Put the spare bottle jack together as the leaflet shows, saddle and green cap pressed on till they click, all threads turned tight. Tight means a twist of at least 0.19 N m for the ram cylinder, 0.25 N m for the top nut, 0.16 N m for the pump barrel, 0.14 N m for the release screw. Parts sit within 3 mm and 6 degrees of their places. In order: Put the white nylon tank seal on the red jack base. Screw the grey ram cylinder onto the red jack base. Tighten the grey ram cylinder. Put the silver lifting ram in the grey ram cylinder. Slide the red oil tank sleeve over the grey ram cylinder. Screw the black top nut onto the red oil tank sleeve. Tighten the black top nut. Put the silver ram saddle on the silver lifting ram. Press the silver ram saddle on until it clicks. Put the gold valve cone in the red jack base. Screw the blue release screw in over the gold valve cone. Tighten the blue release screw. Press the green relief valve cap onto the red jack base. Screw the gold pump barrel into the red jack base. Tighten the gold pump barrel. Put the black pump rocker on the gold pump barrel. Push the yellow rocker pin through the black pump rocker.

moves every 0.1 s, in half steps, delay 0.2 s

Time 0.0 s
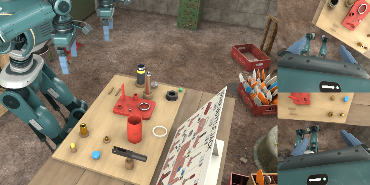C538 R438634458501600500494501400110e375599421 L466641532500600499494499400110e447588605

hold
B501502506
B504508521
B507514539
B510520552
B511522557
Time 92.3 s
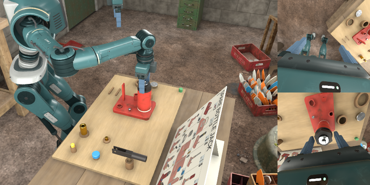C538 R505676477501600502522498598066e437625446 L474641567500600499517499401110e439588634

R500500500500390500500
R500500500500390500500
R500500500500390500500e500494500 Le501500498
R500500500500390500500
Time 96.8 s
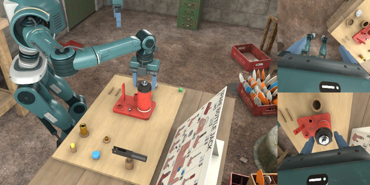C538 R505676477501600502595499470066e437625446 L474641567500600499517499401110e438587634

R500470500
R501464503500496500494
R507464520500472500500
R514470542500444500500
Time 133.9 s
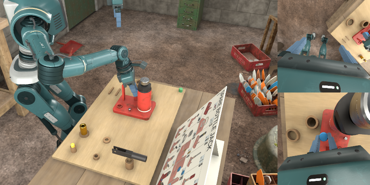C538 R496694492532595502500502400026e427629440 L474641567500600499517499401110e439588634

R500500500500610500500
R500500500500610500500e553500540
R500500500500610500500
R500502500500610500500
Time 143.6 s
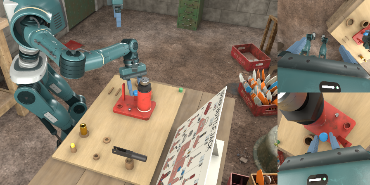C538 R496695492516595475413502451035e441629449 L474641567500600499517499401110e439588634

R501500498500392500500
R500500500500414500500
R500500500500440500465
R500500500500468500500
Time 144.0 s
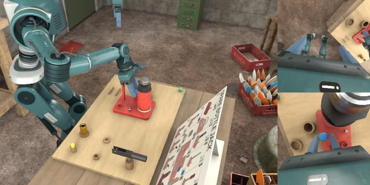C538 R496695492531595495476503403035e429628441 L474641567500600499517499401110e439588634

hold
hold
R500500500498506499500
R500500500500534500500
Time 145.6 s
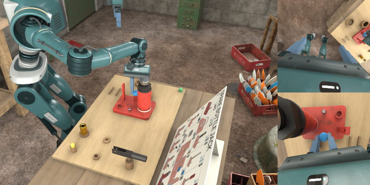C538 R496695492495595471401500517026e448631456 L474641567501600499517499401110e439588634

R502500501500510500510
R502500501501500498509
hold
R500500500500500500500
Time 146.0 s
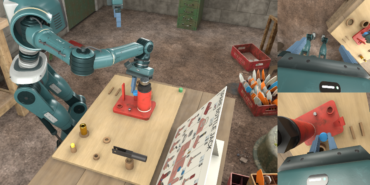C538 R496695492483595475415499552026e449632458 L474641567501600499517499401110e439588634

R500500500500494500500
R500500500500466500500
R500500500500434500500
R500500500500408500500
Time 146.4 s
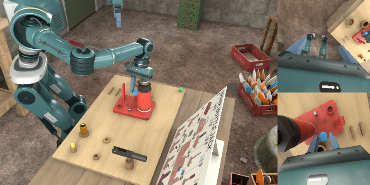C538 R496695492485595475414500551035e449632458 L474641567500600499517499401110e439588634

R501500498500396500500
R501500498500392500500
R500500500500390500500e460484463
R500500500500390500500
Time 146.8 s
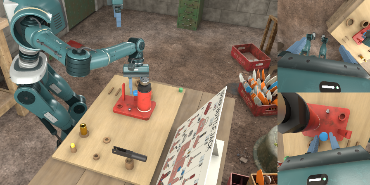C538 R496695492504596471400501490035e445631453 L474641567500600499517499401110e439588634

R500500500500390500500
R498500499499390502500
R498500499499394502500
R500500500500414500500
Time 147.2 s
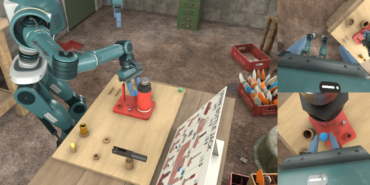C538 R496695492526595484440503420035e435628445 L474641567500600499517499401110e439588634

R500500500500440500465
R500500500500468500500
hold
hold
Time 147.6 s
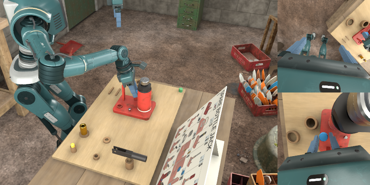C538 R496695492532595501495502400035e426628440 L474641567500600499517499401110e439588634

R500500500500506500500
R500500500500534500500
R500502500500566500500
R501502498500590500500
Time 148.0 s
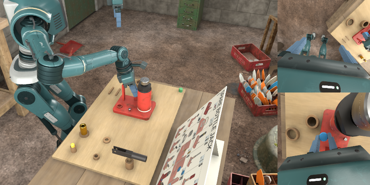C538 R496695492532595503503502400026e426628440 L474641567500600499517499401110e439588634

R500502500500604500500e556496534
R500502500500610500500
R500502500500612500500
R500502500500612500500
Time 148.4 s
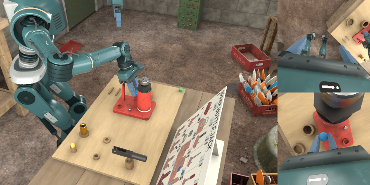C538 R496695492527595485445502417026e434629445 L474641567501600499517499401110e439588634

R500502500500612500500
R500502500500610500500
R500502500500606500500
R500502500500586500500
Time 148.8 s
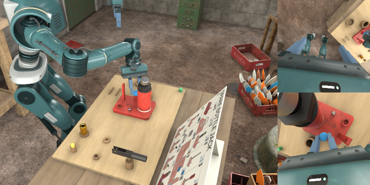C538 R496695492505595471401501485026e445630453 L474641567501600499517499401110e439588634

R502502501500560500500
R502502501500532500500
hold
hold
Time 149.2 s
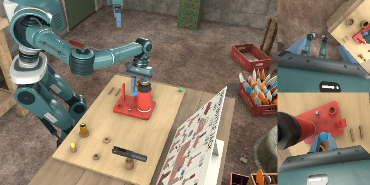C538 R496695492485595474413499549026e449632458 L474641567501600499517499401110e439588634

R502502501500498500510
R502502501500498500509
hold
hold
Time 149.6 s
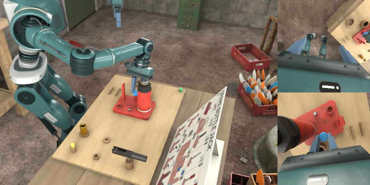C538 R496695492484595475415500552031e449632458 L474641567501600499517499401110e439588634

R498500499500494500500
R498500499503466499500e493492491
R500500500503434499500
R500498500500410500500
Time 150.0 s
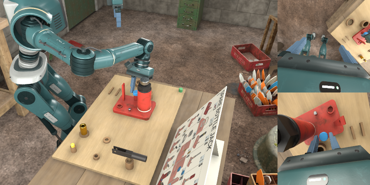C538 R496696492484595474414499551035e449632458 L474641567500600499517499401110e439588634

R500498500498398499500
R501500498500390500500
R501500498500390500500
R500500500500390500500
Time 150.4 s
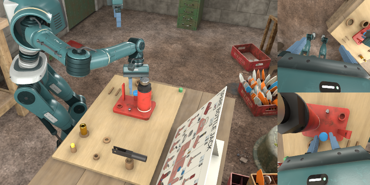C538 R496695492500596471400500501035e445630453 L474641567500600499517499401110e439588634

R500500500500388500500e448488461
R500500500500390500500
R500500500500394500500
R500500500500414500500
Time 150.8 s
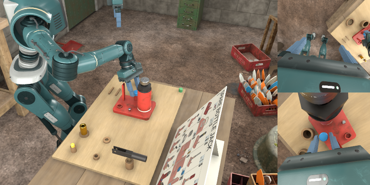C538 R496695492526595483440502420035e435629445 L474641567500600499517499401110e439588634

R500500500498440499465
R500500500498468499500
hold
hold
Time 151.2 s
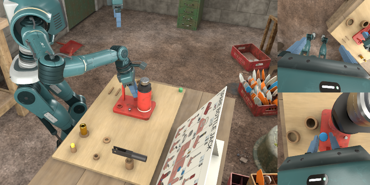C538 R496695492533594502500502400035e426628440 L474641567500600499517499401110e439588634

R500500500500506500500
R500500500500534500500
R500500500500566500500
R501500498502592501500
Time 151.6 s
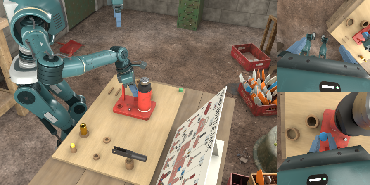C538 R496695492533594503503502400026e426628440 L474641567500600499517499401110e439588634

R500500500502604501500e554500533
R503500499502610501500
R500500500502612501500
R500500500500612500500
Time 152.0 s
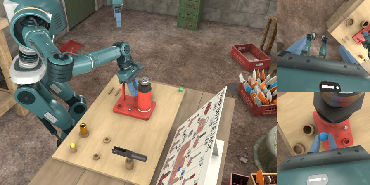C538 R496695492527595484444502417026e434629445 L474641567500600499517499401110e439588634

R500500500500612500500e541504537
R500500500501610498500
R500500500500606500500
R500500500500586500500
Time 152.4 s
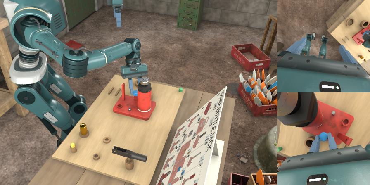C538 R496695492504596471401500486026e445630453 L474641567501600499517499401110e439588634

R500500500501560498500
R500500500500530500500
R502500501500510500510
R502500501501500498509
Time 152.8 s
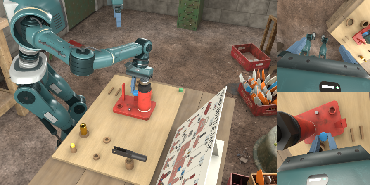C538 R496696492485596475413499548026e449632457 L474641567500600499517499401110e439588634

hold
R500500500500500500500
R498500499500494500500
R498500499500466500500
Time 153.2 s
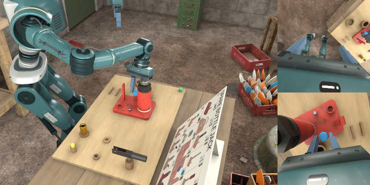C538 R496696492484596475415499552035e449632458 L474641567500600499517499401110e439588634

R500500500500434500500
R501500498498410499500
R501500498498396499500e476484474
R500500500500392500500
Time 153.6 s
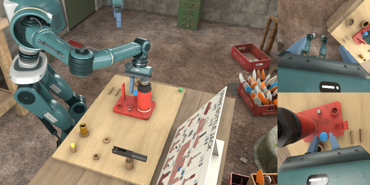C538 R496696492491596472404500529035e448632456 L474641567500600499517499401110e439588634

R500500500500390500500
R500500500499388502500
R500500500499390502500
R500500500500390500500
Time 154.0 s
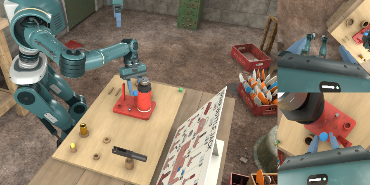C538 R496695492516595475413502451035e441629449 L474641567500600499517499401110e439588634

R500500500500394500500
R500500500500414500500
R500500500500438500465
R500500500500466500500
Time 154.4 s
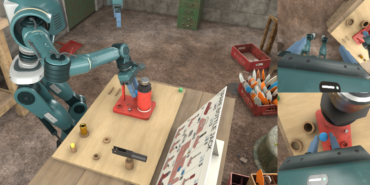C538 R496695492531595494475502403035e429629441 L474641567500600499517499401110e439588634

hold
hold
R500500500500506500500
R500500500500534500500
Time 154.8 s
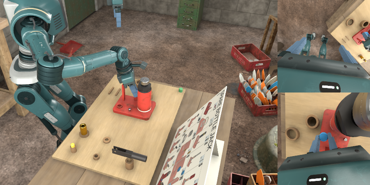C538 R496695492532595504505502400026e425629439 L474641567500600499517499401110e439588634

R500500500500566500500e530496516
R500500500500590500500
R500500500500604500500
R500500500500610500500
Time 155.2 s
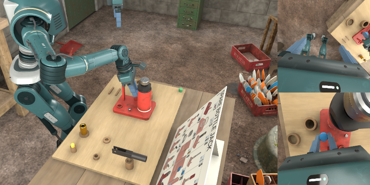C538 R496695492532595496480502402026e429629441 L474641567500600499517499401110e439588634

R500500500500612500500e553504540
R500500500500610500500
R500500500500612500500
R500500500502610501500
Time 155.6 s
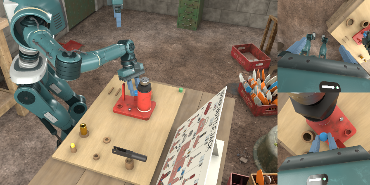C538 R496695492517595475416501446026e440630449 L474641567500600499517499401110e439588634

R500500500501606498500e526504527
R502500501500586500500
R502500501500560500500
R502500501500532500500
